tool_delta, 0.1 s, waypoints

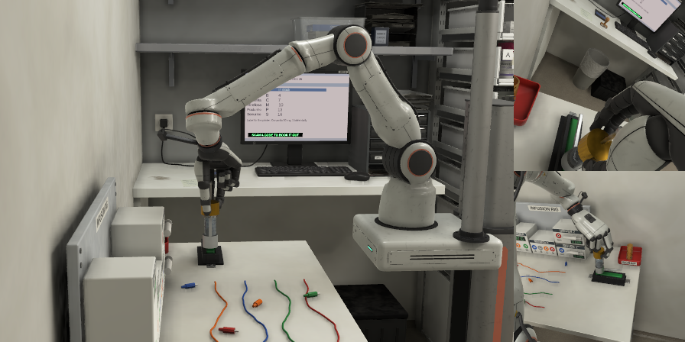R -121 420 1746, -1 100 0, 22 0 97, 41, tips 21 35 176, 34 98 178, 8 97 178, -14 58 82, -30 58 74. Camera 1460, 0 18 98, 100 -1 0

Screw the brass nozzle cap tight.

R501501501499499552485t503515496i499493498m500492497r500502498l500501498
